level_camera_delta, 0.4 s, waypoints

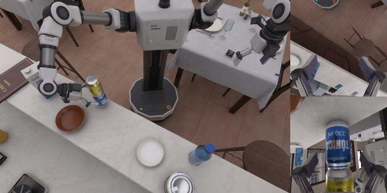R -233 737 422, 80 58 16, -20 -1 98, 96. L 400 504 433, 0 100 0, 100 0 8, 96. Camera 818, 1 87 49, 100 -1 0

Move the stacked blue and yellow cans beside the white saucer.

R512508502499500499500 L500500500500500500500
